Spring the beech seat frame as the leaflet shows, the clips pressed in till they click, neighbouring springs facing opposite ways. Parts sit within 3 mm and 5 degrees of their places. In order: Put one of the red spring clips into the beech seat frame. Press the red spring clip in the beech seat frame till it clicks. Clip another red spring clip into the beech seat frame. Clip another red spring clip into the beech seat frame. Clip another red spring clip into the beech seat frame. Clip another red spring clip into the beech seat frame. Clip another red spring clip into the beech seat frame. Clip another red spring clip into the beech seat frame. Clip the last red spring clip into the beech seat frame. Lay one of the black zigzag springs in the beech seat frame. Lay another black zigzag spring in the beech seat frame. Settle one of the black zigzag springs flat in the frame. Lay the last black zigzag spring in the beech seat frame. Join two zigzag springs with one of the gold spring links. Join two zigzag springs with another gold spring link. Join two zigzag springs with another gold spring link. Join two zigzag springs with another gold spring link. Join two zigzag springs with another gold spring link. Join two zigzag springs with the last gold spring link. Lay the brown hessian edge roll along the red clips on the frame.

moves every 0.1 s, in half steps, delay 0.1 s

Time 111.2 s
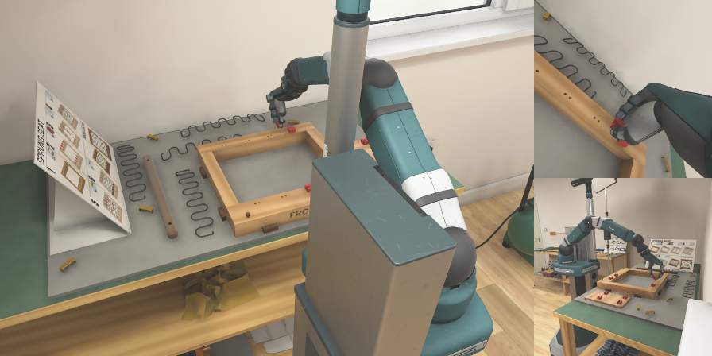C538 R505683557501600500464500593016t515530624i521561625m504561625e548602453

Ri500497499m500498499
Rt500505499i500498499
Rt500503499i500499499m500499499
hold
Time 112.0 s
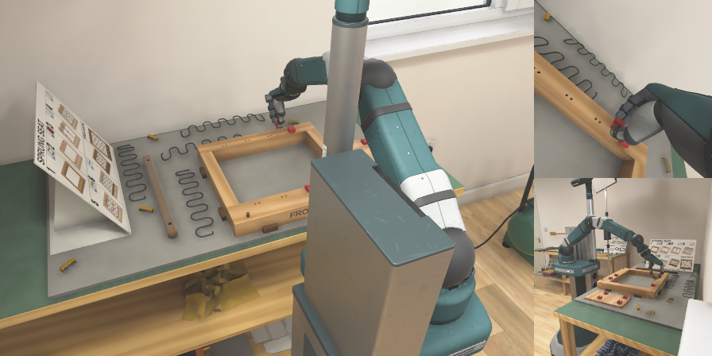C538 R505683557501600500464500593017t515530624i521562625m504562625e547602453

Rm500495499
R496502498t501511497
R482508493498498500500t500510498
R467514490496496500500t500509498
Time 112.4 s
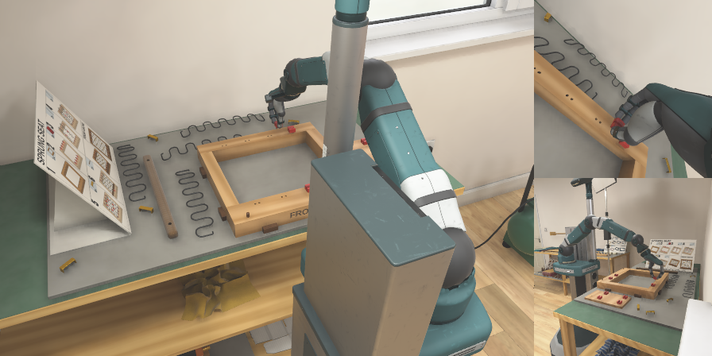C538 R504683557501600500464500593015t515531624i522561625m504561626e547602453

R465514490496496500500i499495499m501496498
R472512491498496500500t501508498
R486506493t500507498i500496499m500497498
R494502496t500506499i500497499m500497499
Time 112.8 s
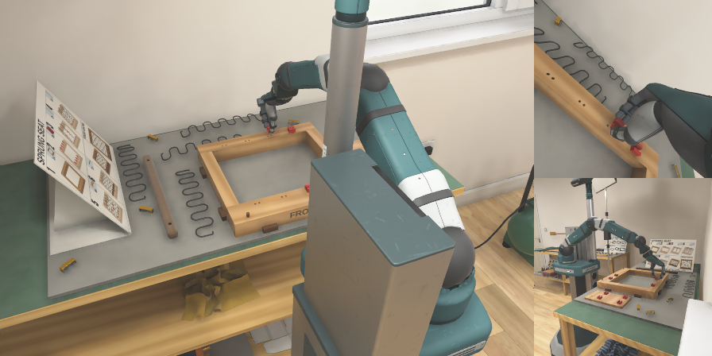C538 R498686555501600498461502592016t515530624i521561625m504561625e544604454

hold
Rt500506499m500498499
Rt500505498
Rt500504499i500498500m500498499
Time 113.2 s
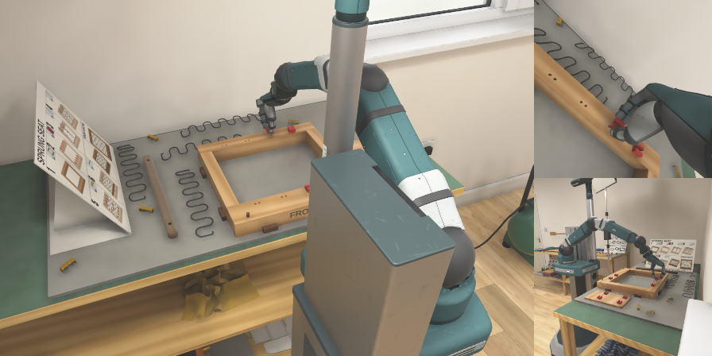C538 R498686555501600498461502592016t515530624i521562625m504561625e544605454

hold
Rt500506498i500497499
Rt500507498m500497499
Ri500496499
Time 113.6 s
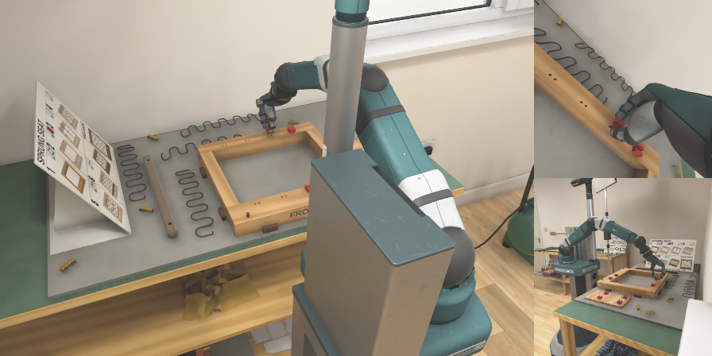C538 R498686555501600498461502592017t515530624i521562625m504562625e544605454

Rt501508499m500496499
R500502498502500502500t501509498i500495499
R500504498504502502500
R502506498504502504500t500507499i499496499
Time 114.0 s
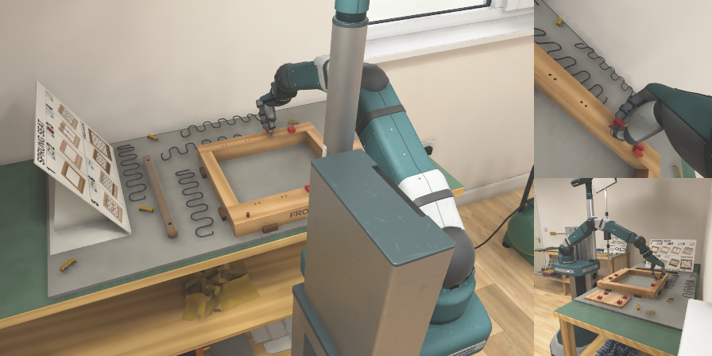C538 R498687555501600499462501592016t515531624i522562626m504561626e544604453

R502508498504502504500t500504499i499497499m501497499
R500510498504500502500t500503499i500498499m501498499
R500510500t500503499
Rt500502500i500499500
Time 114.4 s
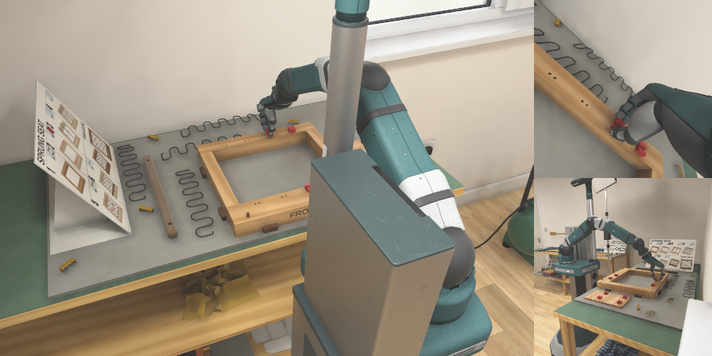C538 R498688555499600502462498593017t515530624i521561625m504561626e544603453

Rt500504499
Rt500506499i500498500
Rt500505499
R500502500t501507498i500496499m500497499
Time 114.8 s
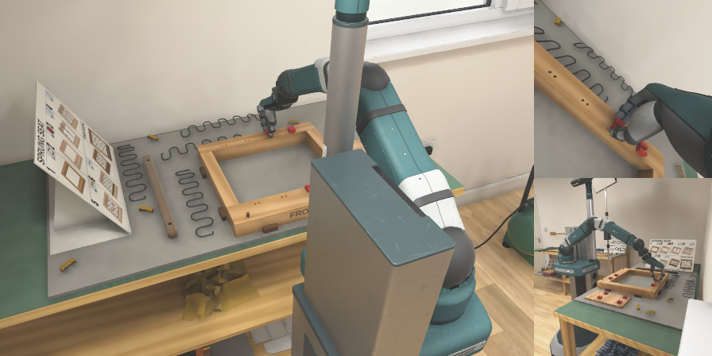C538 R498689555499600502462498593017t515530624i521562626m504561626e544604453

R500506498t501514496i499491497m500494498
R500510498t502522492i499487495m500492497
R500512500500502502500t502523492i499486495m500491497
R500510500i499485495
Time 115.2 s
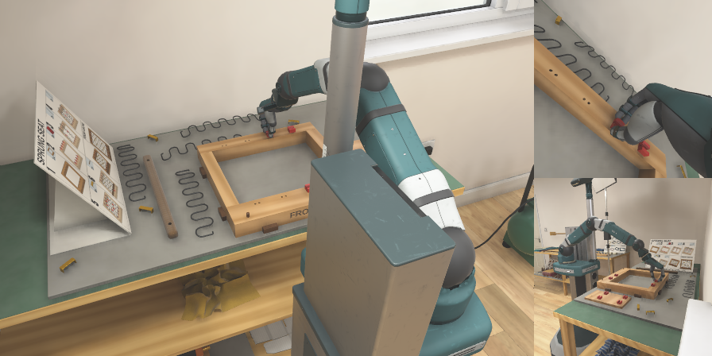C538 R498690555499600502462498593015t515531624i521561625m504561625e544604453

Rt502523492
R500508500t502522492i499486495
Rt502521493i499487495
hold
Rt501513496i499492497m500495498
R500506500t500503499i500498499m500499499
R500504500t500499500i500502500m500502500
R502500500t500497500i500504500m500504500
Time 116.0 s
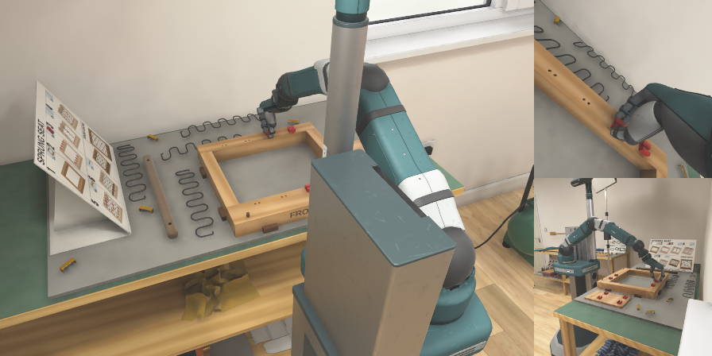C538 R498691555498600502463497593016t515530624i521561625m504561625e544604453

R502494498t500494500i500508500m500508500
R500480500t500491500i500510500m500509500
R502470492t500495500i500506500m500506500
R512466467
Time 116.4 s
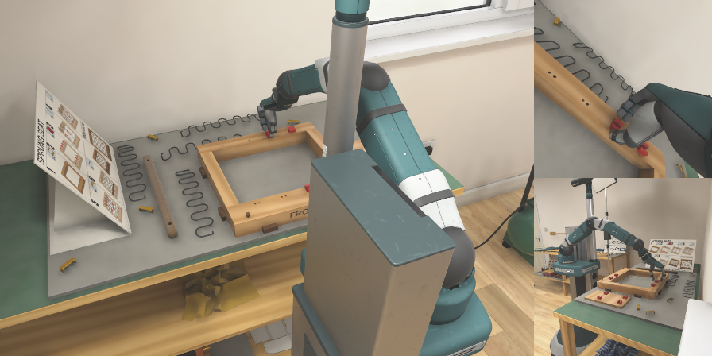C538 R498688555498600502463497593031t515523624i521570625m504569625e544604453

R523472439
R532480416498498498500
R537494404
R539500398
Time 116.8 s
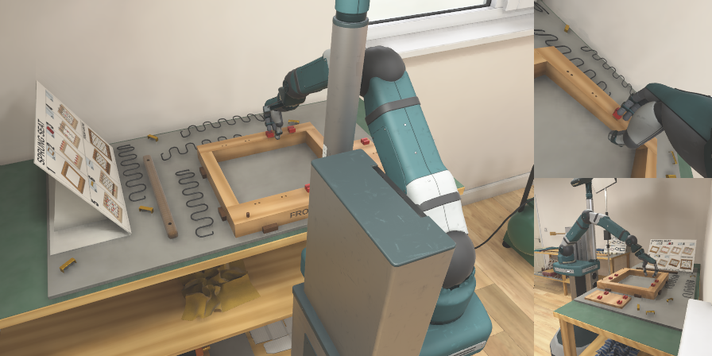C538 R503684542499600502462498593033t515523624i521571625m504571625e547593445

R541502396498498498500
R539502396
R539502398
R537500402496498498500
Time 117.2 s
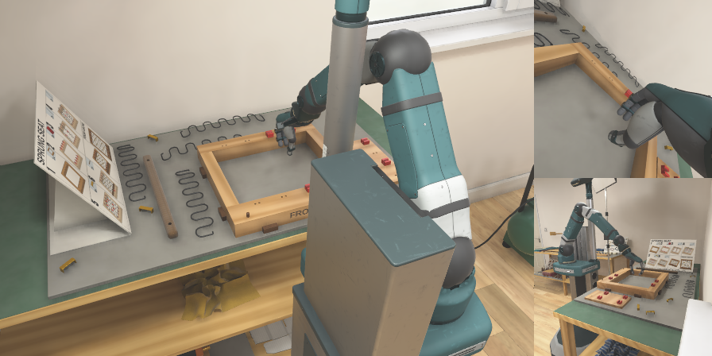C538 R511684521499600502461498592033t515523624i521571625m504571625e553580431

R535500408
R528502428
R520502451
R509500476
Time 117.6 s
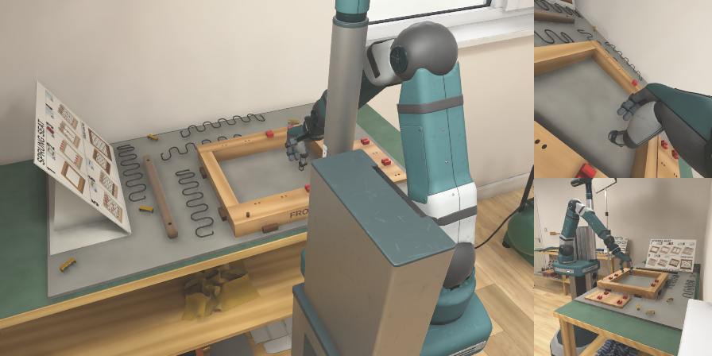C538 R517684504500600501461499592033t515523624i521571625m504571625e558573419

hold
R500500500
hold
B502500500
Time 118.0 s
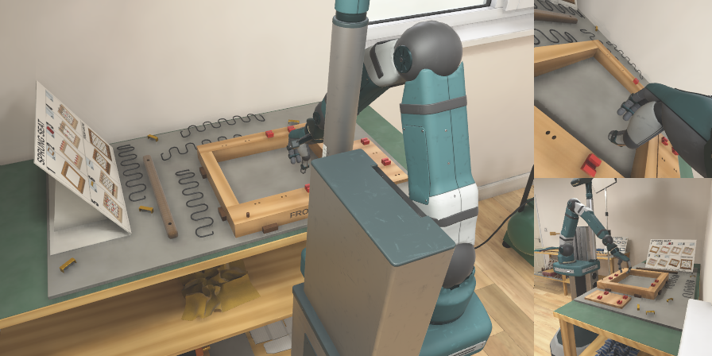C538 R518684502500600500461500592033t515523624i521571625m504571625e558572417

B510500500
B523500500
B538500500
B551500500
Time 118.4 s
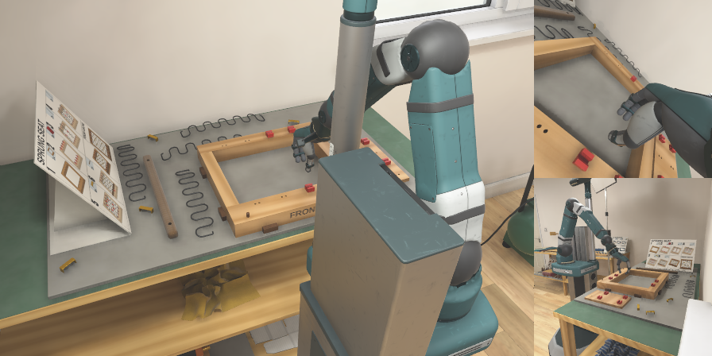C538 R526684505500600500461500592033t515523624i521571625m504571625e566572420

B559500500
B563500500
B562500500
B558500500
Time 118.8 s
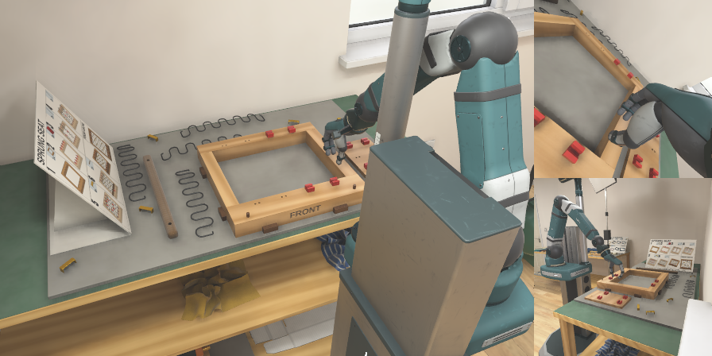C538 R546684513500600500461500592033t515523624i521571625m504571625e583572427

B550500500
B538500500
B523500500
hold
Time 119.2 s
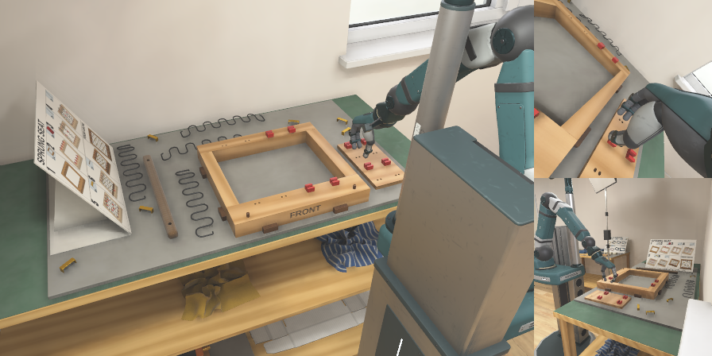C538 R564684520500600500461500592033t515523624i521571625m504571625e603572434

hold
hold
hold
hold
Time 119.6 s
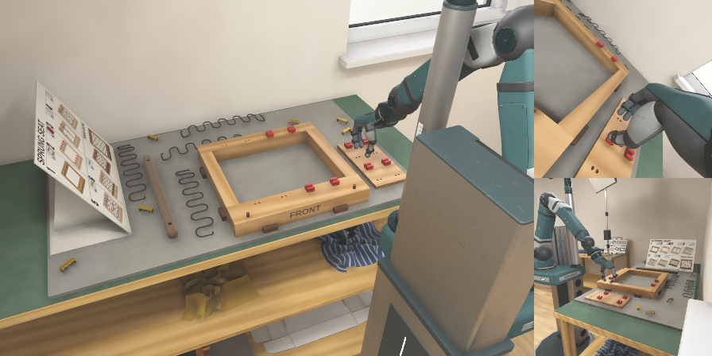C538 R564684520500600500461500592033t515523624i521571625m504571625e605572435

hold
R510518503500502500500
R522538509500506500500
R529552511500508500500
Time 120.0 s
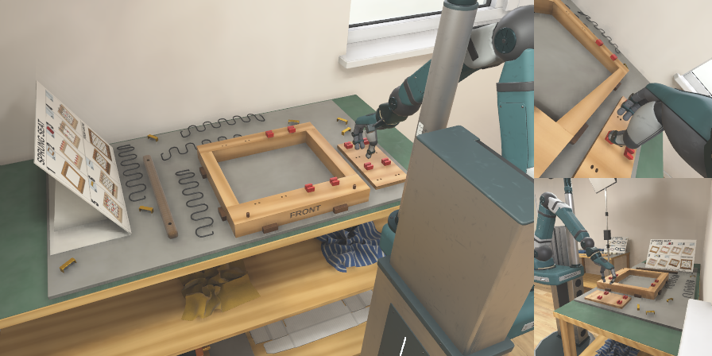C538 R566686521500600500462500592033t515523624i521571625m504571625e605572436

R524554509500506500500
R516548505500504500500
R508538504
R504522502
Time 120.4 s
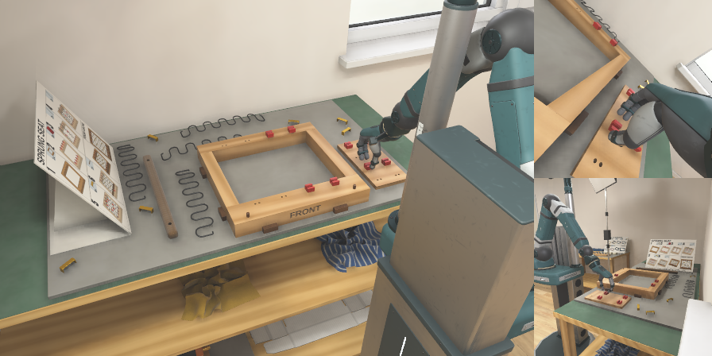C538 R570697522500600500465500594033t515523624i521571625m504571625e603576443

hold
hold
R500500498
hold
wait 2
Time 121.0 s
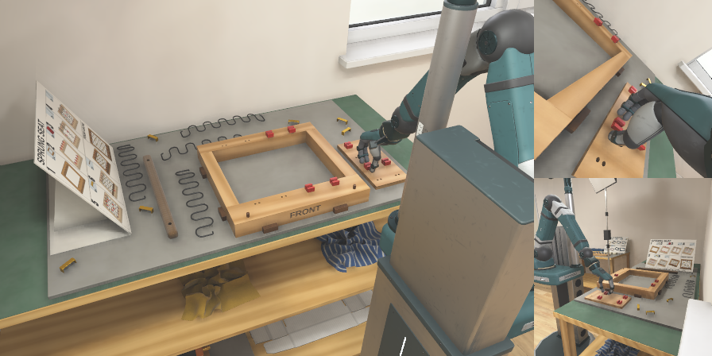C538 R570699522500600500465500594033t515523624i521571625m504571625e603577445

Rt500505500i500495500m500495500
hold
Rm500495500
Rt500504500i500495500m500495500
Rt500504500
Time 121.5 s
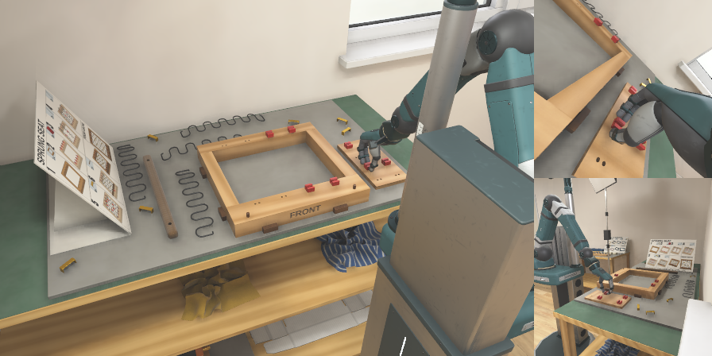C538 R570699522500600500465500594024t515527624i521566625m504566625e603577445

hold
Rt500501500
Rt501506498i500496498m500497498
Rt501512497i500492498m500495498
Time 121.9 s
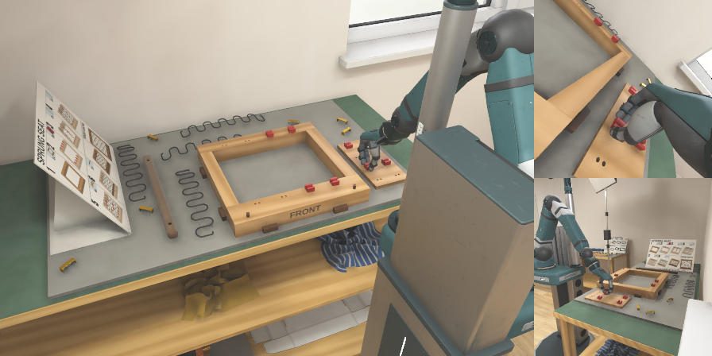C538 R570699522500600500465500594019t515530624i521563625m504563626e603577445

Rt501513496i500492497
R500490500t501513496i499491497m501495498
R500474500t501513496i499491497m501494498
R502454498
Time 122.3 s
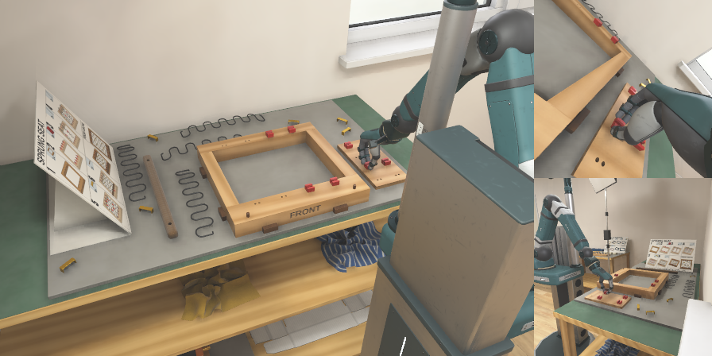C538 R570697522500600500465500594015t515532624i521562625m504562625e603577445

R503438490
R512438469
R523454441
R528472428t501512497i500492498m500495499
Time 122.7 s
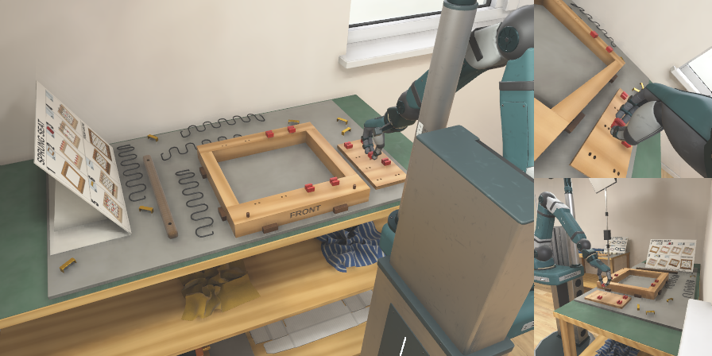C538 R571686518500600500465500594015t515531624i521561625m504562625e606572435

R523484439t501511497i500493498
R514492461
R507498482t501510497i500494498m500496498
Rt501508498i500495499m500497498
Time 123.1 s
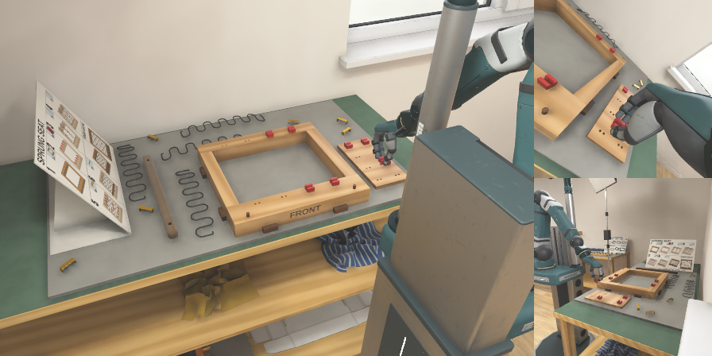C538 R575683507500600500465499594015t515531624i521561625m504561626e611568424

Rt500507498i500496499
Rt500506498
Rm500497499 B497500500
B489500500
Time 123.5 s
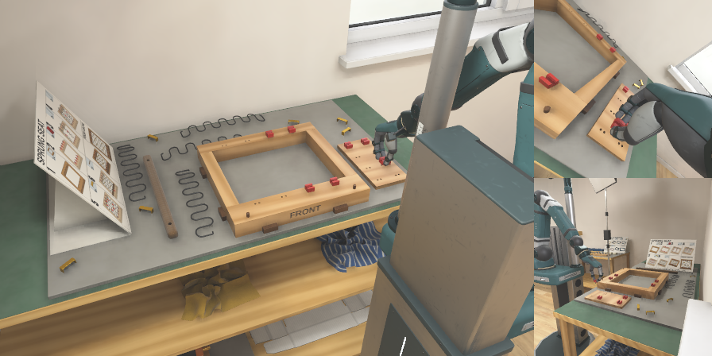C538 R576683507500600500465500594016t515531624i521562625m504562625e611568423

Rt500509498 B477500500
Ri499495498m500496499 B464500500
Rt501510498 B452500501
Ri500494498 B443500501
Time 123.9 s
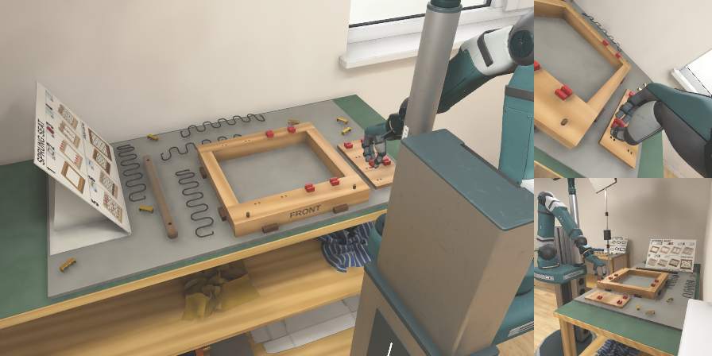C538 R566683503500600500465500594016t515531624i521562625m504562625e603568420

B437500501
Rt501509498 B433500501
Rt500508498i500495499 B431500501
Rt500507498i499496499m500497499 B432500501
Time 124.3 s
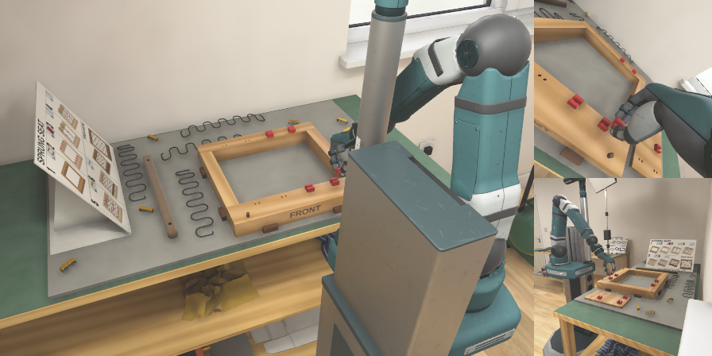C538 R541683494500600500465500594016t515531624i522562625m504562626e580568411

Rt500506498 B436500500
Rt500505499i499497499 B442500500
B450500500
Ri500497499 B461500501
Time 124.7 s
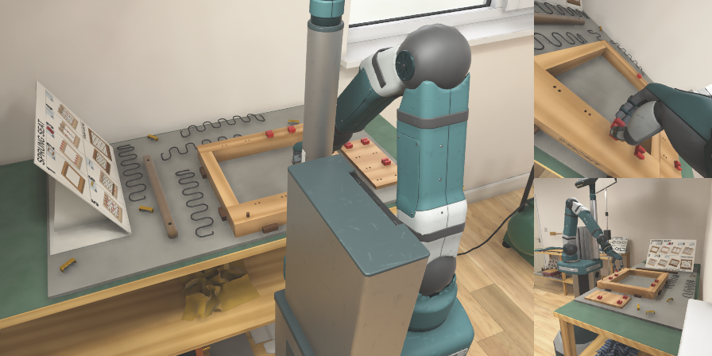C538 R517683484500600500465500594016t515530624i521562625m504562626e555568402

B474500501
Rm500498499 B487500500
Rt500505499i500498500
hold
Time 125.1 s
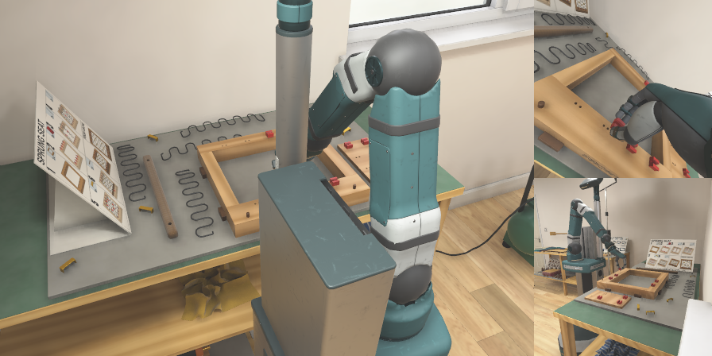C538 R508683481500600500465500594017t515530624i521562625m504561625e544568397

hold
Rt500504499
Rt500503499i500498499m501499499
Rt500502499i500499499
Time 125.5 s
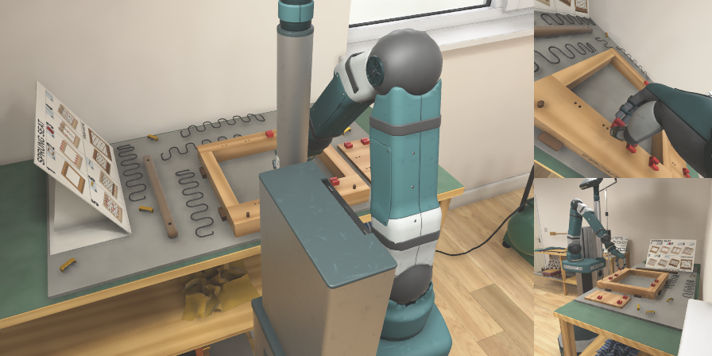C538 R508683481500600500465500594017t515530624i521562626m504562625e544568397

hold
Rt500505499i500498500m500498500
Rt500509498i500495499m500497499
Rt501514497i500492498m500495499
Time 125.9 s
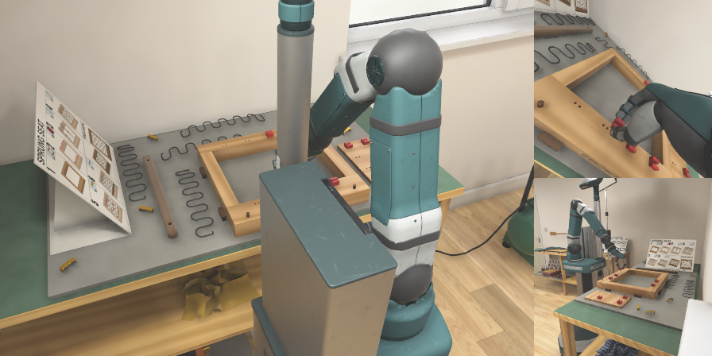C538 R509683481500600500465500594017t515530624i521562625m504562625e544568397

R498504498t500512497m500495498
R490514497500496500500t500510497i500493498
R484520497500494498500t500507498i500495499m500496499
R486514499t500505499i500496499m500497499
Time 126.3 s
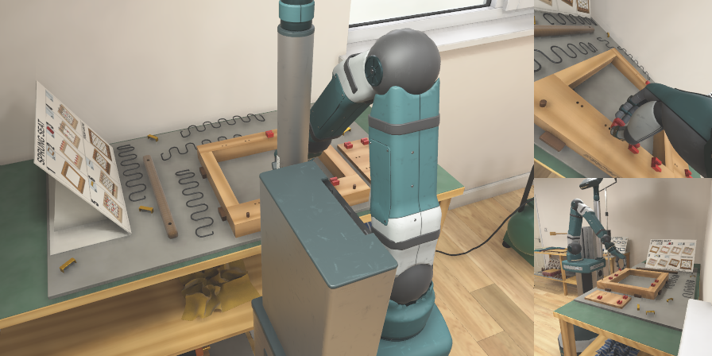C538 R507685481500600500463500593016t515531624i522562625m504562626e543568399

R494504498500498500500t500504499i500498499
Rt500503499
Rt500502499i499499499m500498499
Rt500503499
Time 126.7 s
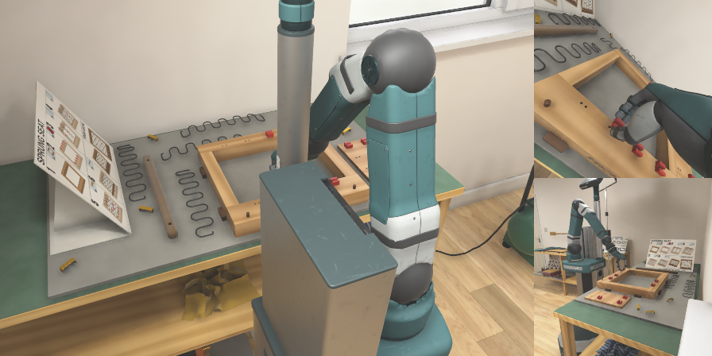C538 R506686480500600500462500593017t515530624i522562625m504562626e543569400

Rt501506499i500498500m500498499
Rt501510498i500495499m500497499
Rt501512497i500493499m500496499
Rt501509497i500494498
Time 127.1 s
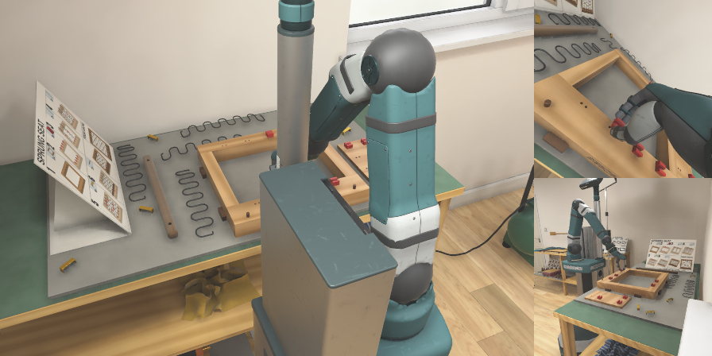C538 R506686480500600500462500593016t515531624i521562625m504562626e543569400

Rt500507498i500495499
R500502500t500504499i500497499m500497499
R500508500502500500500
R502514500t500504499i499498499m500498499
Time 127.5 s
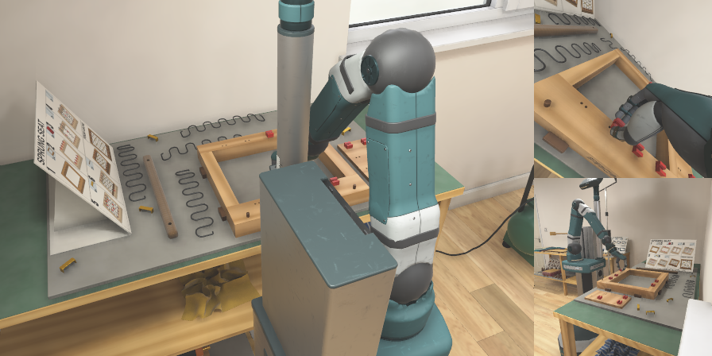C538 R506686481500600500462500593016t515530624i522562625m504561626e543569400

R502516500t500504499
R500512500
R500506500t500505499
R500502500t501507498i500497499
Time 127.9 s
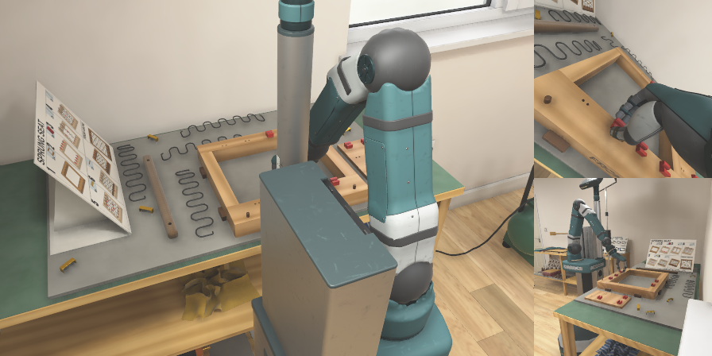C538 R506689481500600501462500593017t515530624i521562625m504561626e542569402

Ri500496499m500497499
hold
R500502500t501511497i500493498m500495498
R500506500t501519494i500488496m501493497
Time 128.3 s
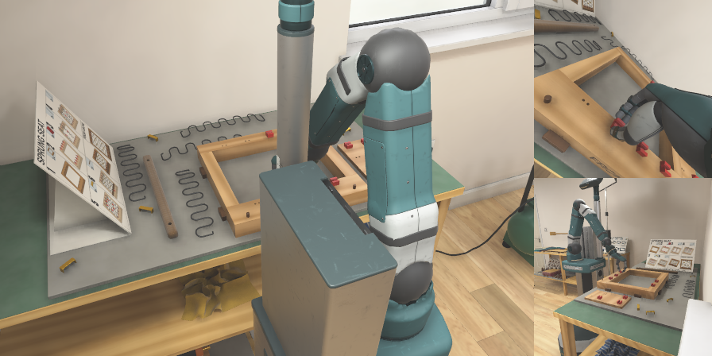C538 R506689481500600501462500593016t515531624i521562625m504561626e542569402

R500510500500498500500t502527490i499483494m501490496
R500512500500498498500
R500510498
R500510500t502526490
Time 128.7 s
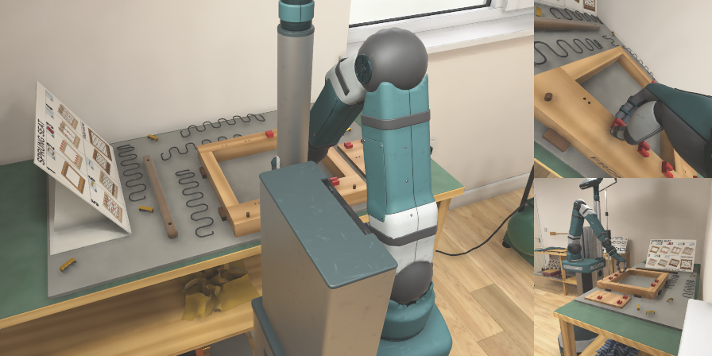C538 R506691481501600501461500592014t515531624i520560625m504560625e541570404

Rt502525491i500485495
R500508500t502524491i500486495m500492497
Rt502523492i500487495m500493497
Rt501515495i500492497m500495498
R500506500t500504499i500498499m500499499
R500504500t500499500i499502500m500502500
R500502500t500497500i499504500m500504500
R500496498t500494500i500507500m500508500
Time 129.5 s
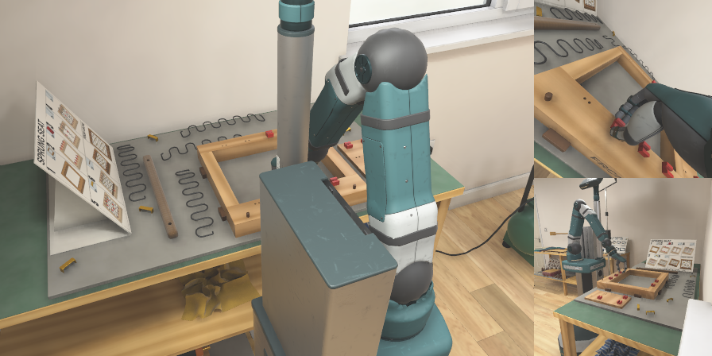C538 R506691481501600501461500592017t515530624i521561625m504561625e541570404

R500482498t500492500i500509500m500509500
R496468508t500495500i500506500m500506500
R488464535t500498500
R477472563
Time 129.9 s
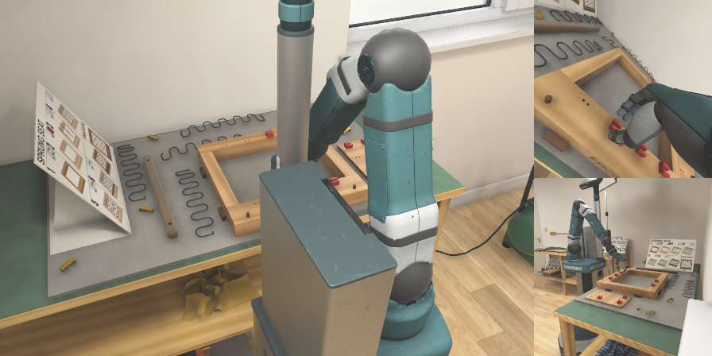C538 R506688481501600501461500592032t515523624i521570625m504570625e542569401

R466486586t500501500
R461496598500502502500
R461502602
R461502602
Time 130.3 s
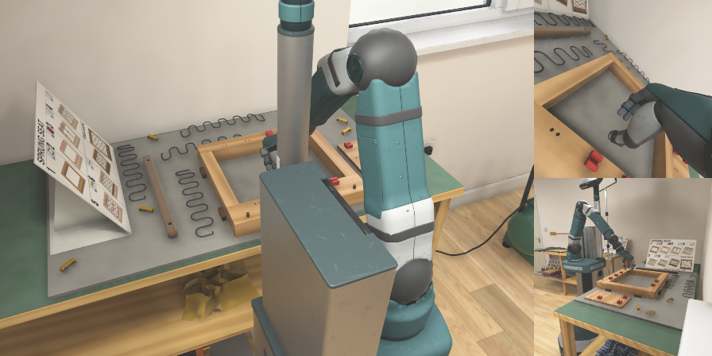C538 R500684497501600500462500592032t515523624i521570625m504570625e538573411

R463502600500502502500
R465500592
R474500573
R482500549
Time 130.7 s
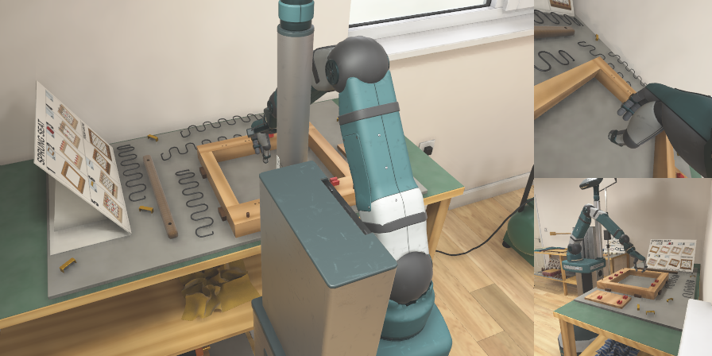C538 R492684517500600499463501593032t515523624i521570625m504570625e533581425

R491500524
hold
hold
hold
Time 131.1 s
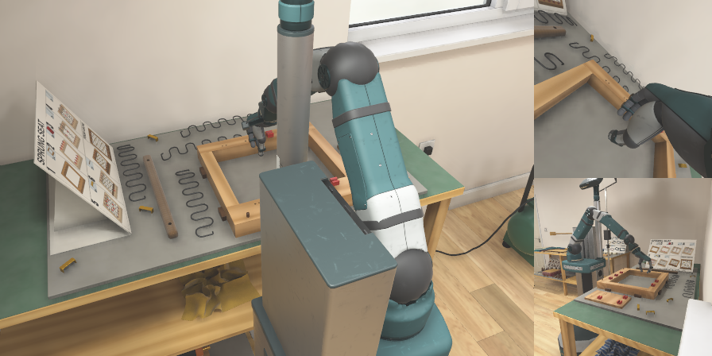C538 R490684524500600500463501593032t515523624i521570625m504570625e531585429

B501500500
B508500500
B520500500
B533500500
